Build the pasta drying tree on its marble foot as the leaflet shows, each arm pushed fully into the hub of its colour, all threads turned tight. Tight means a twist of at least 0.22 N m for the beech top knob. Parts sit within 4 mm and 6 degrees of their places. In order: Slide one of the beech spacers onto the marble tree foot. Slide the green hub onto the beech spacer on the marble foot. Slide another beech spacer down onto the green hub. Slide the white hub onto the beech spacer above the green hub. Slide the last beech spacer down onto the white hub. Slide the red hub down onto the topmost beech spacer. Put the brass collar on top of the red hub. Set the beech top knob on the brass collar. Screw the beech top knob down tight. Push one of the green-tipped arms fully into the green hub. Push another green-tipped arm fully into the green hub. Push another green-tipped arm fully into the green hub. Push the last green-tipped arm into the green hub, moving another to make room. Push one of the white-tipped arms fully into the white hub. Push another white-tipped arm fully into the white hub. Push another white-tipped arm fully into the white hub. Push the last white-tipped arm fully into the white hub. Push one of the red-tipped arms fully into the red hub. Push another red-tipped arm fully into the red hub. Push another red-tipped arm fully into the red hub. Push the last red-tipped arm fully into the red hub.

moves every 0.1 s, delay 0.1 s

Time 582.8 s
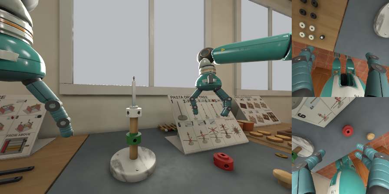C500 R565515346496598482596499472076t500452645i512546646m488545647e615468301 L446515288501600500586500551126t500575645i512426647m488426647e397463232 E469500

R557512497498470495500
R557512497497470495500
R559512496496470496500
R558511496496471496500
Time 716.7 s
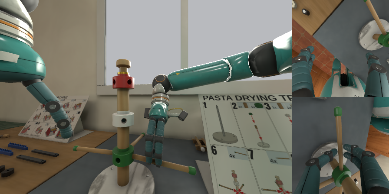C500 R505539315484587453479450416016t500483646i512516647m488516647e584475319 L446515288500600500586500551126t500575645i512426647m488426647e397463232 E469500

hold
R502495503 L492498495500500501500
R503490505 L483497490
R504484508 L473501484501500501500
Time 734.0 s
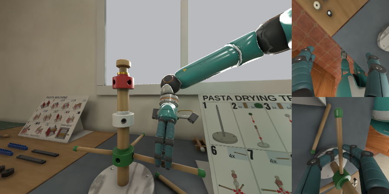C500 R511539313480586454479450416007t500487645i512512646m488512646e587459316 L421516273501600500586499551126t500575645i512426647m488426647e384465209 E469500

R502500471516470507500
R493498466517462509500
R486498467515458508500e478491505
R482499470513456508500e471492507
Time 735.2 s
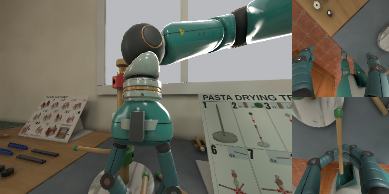C500 R496538285498599487600502499007t500487645i512512646m488512646e562454319 L421516273501600500586500551126t500575645i512426647m488426647e384464209 E469500

R485499494505455507500e484502500
R486499496506455506500
R486498498506454507500
R486498499506455506500
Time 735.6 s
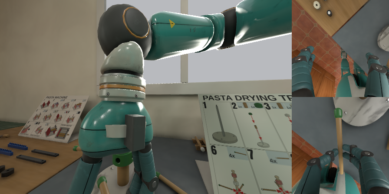C500 R489538282495600494577508563007t500487645i512512646m488512646e554455319 L421516273501600500586500551126t500575645i512426647m488426647e384465209 E469500

R487499500507455506500e491501499
R488499502508454506500e494499499
R489499503508455505500e496501500
R489499504508455505500e498502500
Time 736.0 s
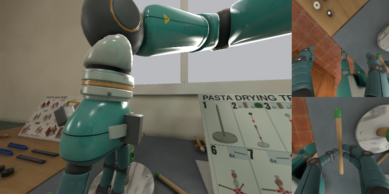C500 R483537283489599499518503598007t500487645i512512646m488512646e551456319 L421516273501600500586500551126t500575645i512426647m488426647e384465209 E469500

R489499506509455505500e500502500
R491500507510455504500e501501500
R492501508511455503500e502501501
R493502509512455503500e503501501
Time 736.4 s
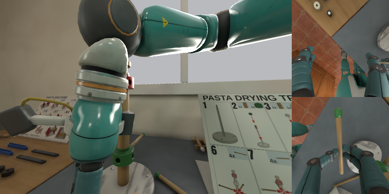C500 R478537285482598503451488586007t500487645i512512646m488512646e550456319 L421516273501600500586499551126t500575645i512426647m488426647e384465209 E469500

R495502509512457502500e504501501
R498502508510467501500e504500500
R500502506507477500500
R500502503504487500500
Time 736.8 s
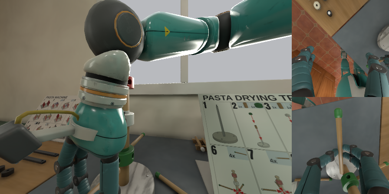C500 R476537289476597507412475540007t500487645i512512646m488512646e551457319 L421516273501600500586499551126t500575645i512426647m488426647e384465209 E469500

R500502502502494500500
hold
hold
hold
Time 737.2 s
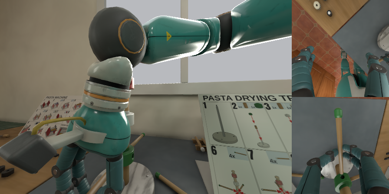C500 R476538290475597508407474527007t500487645i512512646m488512646e552457319 L421516273501600500586499551126t500575645i512426647m488426647e384465209 E469500

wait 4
R501499505499499500500
R502499511499498500500
R502500511
R502500508
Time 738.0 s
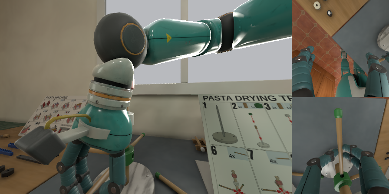C500 R477538292475597507407474526007t500487645i512512646m488512646e554457319 L421516274501600500586499551126t500575645i512426647m488426647e384465209 E469500

R502500506
R501500504
hold
hold
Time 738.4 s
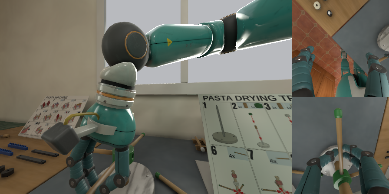C500 R477538295475597507407474526007t500487645i512512646m488512646e556458320 L421516273501600500586499551126t500575645i512426647m488426647e384465209 E469500

hold
R502500505501499500500
R504501510502499500500
R504501509502499499500
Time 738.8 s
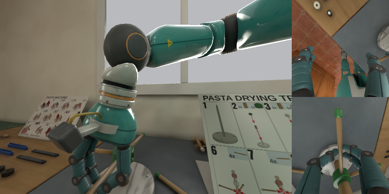C500 R478538297475597508407474525007t500487645i512512646m488512646e557458320 L421516273501600500586499551126t500575645i512426647m488426647e384465209 E469500

R502501506
R501501504501499500500
hold
hold
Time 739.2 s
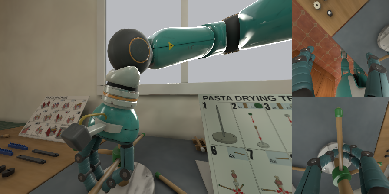C500 R479538299475597509406474523007t500488645i512512646m488512646e558458320 L421516274501600500586499551126t500575645i512426647m488426647e384465210 E469500

hold
R500500502t500504499i500498500m500497499
R500500501t500499500i500499500m500499500
R500500500t500498500i500501500m500501500
Rt500497500i500503500m500503500
Rt500497500i500504500m500504500
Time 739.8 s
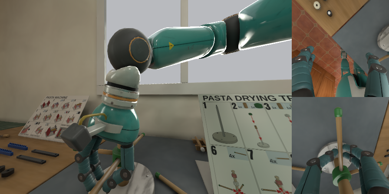C500 R479538299475597509406474523010t500486646i512513647m488513647e558458320 L421516273501600500586499551126t500575645i512426647m488426647e384465209 E469500

Rt500494500i500507500m500507500
Ri500505500m500505500
hold
hold
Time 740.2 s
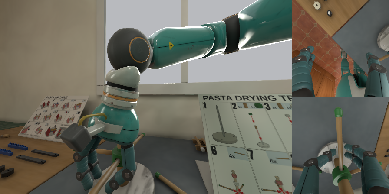C500 R479538299476597509406474523021t500480646i512519647m488519647e558458320 L421516273501600500586499551126t500575645i512426647m488426647e384465209 E469500

R501496500
R502491499
R503485497
R504481496
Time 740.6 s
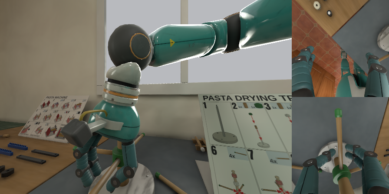C500 R479537298475596509406474523023t500479646i512520647m488520647e559457319 L421516273501600500586499551126t500575645i512426647m488426647e384465209 E469500

R505479496
R505479496e507485495
R503485498
hold
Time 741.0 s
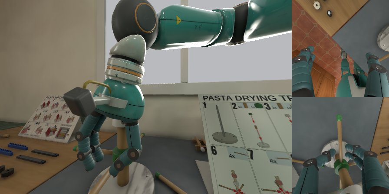C500 R481528297475596509406474523023t500479646i512520647m488520647e562451318 L421516274501600500586499551126t500575645i512426647m488426647e384465209 E469500

hold
R500500500
Rt500495501i500504501m500505501
Rt500480505i500519504m500520504
Rt500466504i500538503m500536503
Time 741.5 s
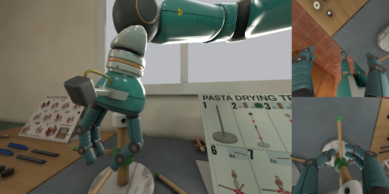C500 R481526296475597509406474523025t500478646i512521647m488520647e563450317 L421516273501600500586499551126t500575645i512426647m488426647e384465209 E469500

Rt500455499i500544499m500541500
Rt500466496i500534496m500536496
Ri500520496
Rt500491497
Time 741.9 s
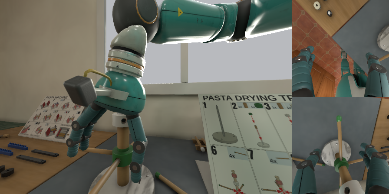C500 R481526296475596509406474523113t500434649i512565649m488563649e563450317 L421516273501600500586499551126t500575645i512426647m488426647e384465209 E469500

Ri500504499
Rt500500499i500500499m500500499
R504498496497507497500t500510500i500491500m500491500
R510496491493516493500t500512500i500489500m500488500
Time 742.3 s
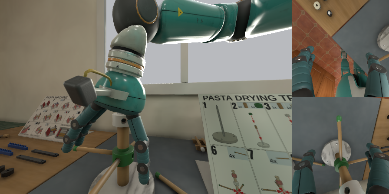C500 R481526296475596509406474523126t500426646i512573647m488573647e563450317 L421516273501600500586499551126t500575645i512426647m488426647e384465209 E469500

R520500489490526489500t500511500i500489500m500489500
R530508488488536486500t500507499i500490499m500490499
R535514494489542486500t500505499i500490499m500489499e506499499
R537517501493545487500t500505500i500489500m500489500
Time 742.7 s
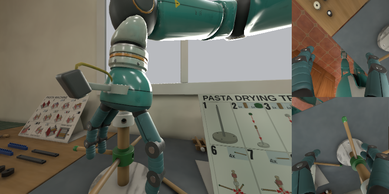C500 R490527291492600501420493559102t500440646i512559647m488559647e562449317 L421516273501600500586499551126t500575645i512426647m488426647e384465209 E469500

R536516510497546490500t500506500i500488500m500487499
R536516517500547492500t500507500i500488495m500487494
R534515524502547495500t500508500i500488491m500488490e533502496
R532515529504546498500t500509500i500487485m500488486e535502494
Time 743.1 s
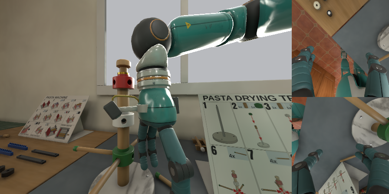C500 R507534295506600494478507597080t500447646i512544646m488543645e571450317 L421516274501600500586499551126t500575645i512426647m488426647e384465209 E469500

R529515532505546501500t500509496i500489488m500489489e536504492
R525517534506546503500t500509492i500490493m500490494
R518516528505539502500t500509489i500490498m500490498
R510515516503528501500t500512488i500495500m500495500
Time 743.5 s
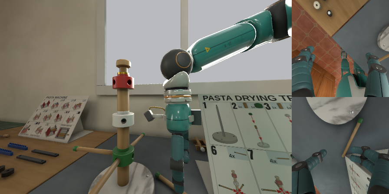C500 R520541309501600498547501588053t500458642i512529631m488528631e587452313 L421516273501600500586499551126t500575645i512426647m488426647e384465209 E469500

R504510508502516501500t500510491i500495500m500495500
R502505504501507500500t500508495i500496500m500497500
R501502501500503500500t500506498
Rt500505500
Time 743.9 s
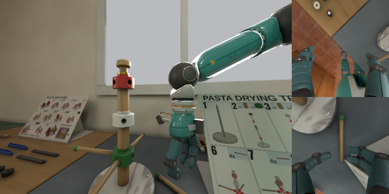C500 R523546314500600500570500571034t500471630i512522631m488522631e590455313 L421516273501600500586499551126t500575645i512426647m488426647e384465209 E469500

hold
R499500500t500504499i500499499m500498499
Rt500504500i500500499m500499500
Rt500501499i500498499m500499499
